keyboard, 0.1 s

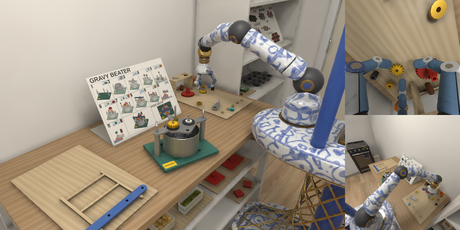R 176 588 1429, 1 100 0, -98 1 21, 51, tips 0 -33 134, 29 17 135, -29 17 134. Base. Camera 1526, 0 47 88, 100 0 0

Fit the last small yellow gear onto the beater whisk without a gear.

> d1 f6 w9 q1
